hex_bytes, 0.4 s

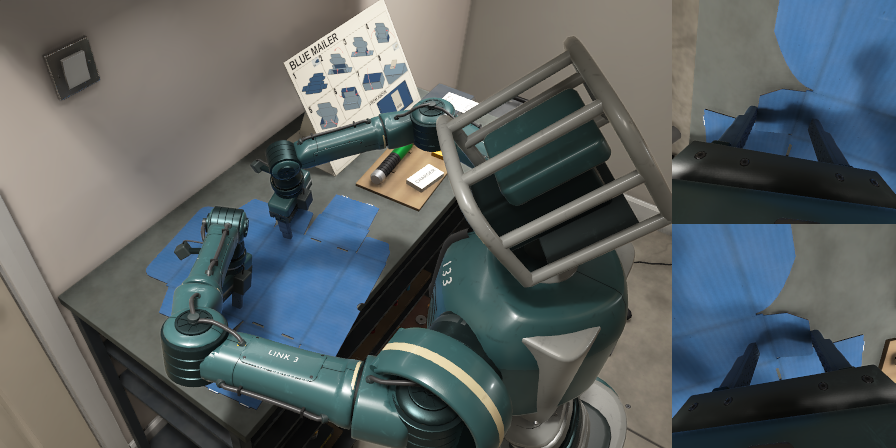R -80 952 972, 7 98 20, 41 -21 89, 73. L -203 953 709, -10 98 -19, 40 22 89, 72. Base. Camera 979, 1 70 71, 100 -1 0

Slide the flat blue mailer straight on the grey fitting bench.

5657C475D8B17B19D559474381B76275083D9CF5AC800800800
